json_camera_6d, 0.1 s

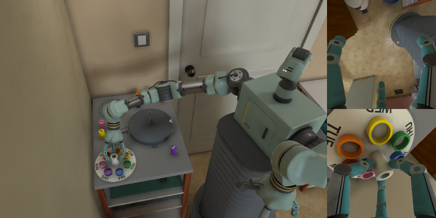R -240 235 1264, -3 97 26, 22 26 -94, 34, tips 0 -25 146, 21 12 145, -21 12 146. L 282 281 725, 0 71 71, -41 -65 64, 142, tips 0 82 147, 71 -41 147, -71 -41 147. Base. Camera 1930, 0 -71 -71
{"right": {"position": [-0.240, 0.235, 1.264], "rotation": [0.975, -0.031, 0.220, 0.221, 0.260, -0.940], "gripper": 0.034, "thumb": [0.000, -0.025, 0.146], "index": [0.021, 0.012, 0.145], "middle": [-0.021, 0.012, 0.146]}, "left": {"position": [0.282, 0.281, 0.725], "rotation": [-0.912, 0.288, -0.291, -0.410, -0.647, 0.643], "gripper": 0.142, "thumb": [0.000, 0.082, 0.147], "index": [0.071, -0.041, 0.147], "middle": [-0.071, -0.041, 0.147]}, "base": [0.000, 0.000, 0.000]}

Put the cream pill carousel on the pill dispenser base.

{"right": {"position": [-0.240, 0.235, 1.264], "rotation": [0.975, -0.031, 0.220, 0.221, 0.258, -0.940], "gripper": 0.018, "thumb": [0.000, -0.011, 0.140], "index": [0.003, 0.002, 0.137], "middle": [-0.003, 0.001, 0.136]}, "left": {"position": [0.282, 0.281, 0.725], "rotation": [-0.912, 0.288, -0.291, -0.410, -0.648, 0.642], "gripper": 0.142, "thumb": [0.000, 0.082, 0.147], "index": [0.071, -0.041, 0.147], "middle": [-0.071, -0.041, 0.147]}, "base": [0.000, 0.000, 0.000]}
